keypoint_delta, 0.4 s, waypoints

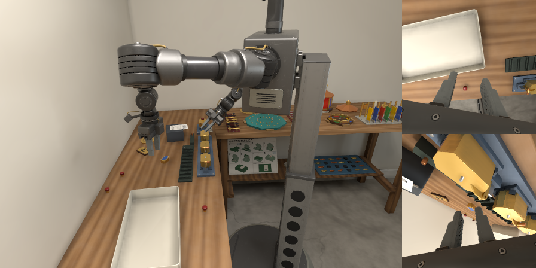R -7 652 1424, -70 62 -36, 70 48 -53, 22. L -203 479 866, 0 100 0, 33 0 94, 40. Base. Camera 762, -2 43 90, 100 4 0

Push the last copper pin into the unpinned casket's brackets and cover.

R422479555534551544514518514 L500500500 B500500500
